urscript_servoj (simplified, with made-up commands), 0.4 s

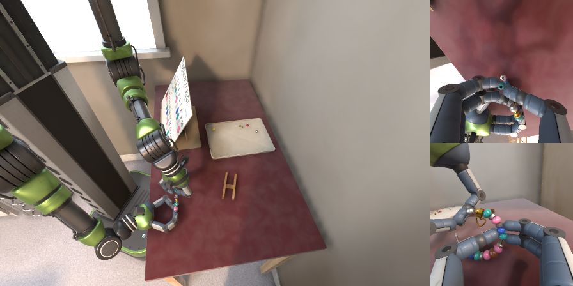R joints 14 -2 37 97 -86 -52, 432 -99 40, 88 48 -2, 47 -88 -5, 6, tips 0 -12 129, 12 11 131, -12 11 130. L joints -42 -2 89 -20 -61 -137, 393 -42 58, -13 -3 -99, 99 -10 -13, 3, tips 0 11 129, 12 -11 132, -12 -8 130. Torso joints 755. Base. Camera 625 -303 732, -20 61 -77, 94 35 2
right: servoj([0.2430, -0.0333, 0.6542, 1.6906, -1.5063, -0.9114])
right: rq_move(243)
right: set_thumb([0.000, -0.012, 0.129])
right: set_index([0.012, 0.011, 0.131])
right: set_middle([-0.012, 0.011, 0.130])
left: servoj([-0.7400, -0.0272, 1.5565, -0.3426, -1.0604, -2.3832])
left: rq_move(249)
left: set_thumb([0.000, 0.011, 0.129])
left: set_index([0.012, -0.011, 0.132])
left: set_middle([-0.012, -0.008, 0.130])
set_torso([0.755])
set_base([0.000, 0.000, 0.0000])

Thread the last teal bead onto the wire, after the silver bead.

right: rq_move(255)
right: set_thumb([0.000, -0.009, 0.128])
right: set_index([0.012, 0.007, 0.129])
right: set_middle([-0.012, 0.010, 0.130])
left: rq_move(255)
left: set_thumb([0.000, 0.009, 0.129])
left: set_index([0.012, -0.007, 0.130])
set_base([0.000, 0.000, -0.0001])
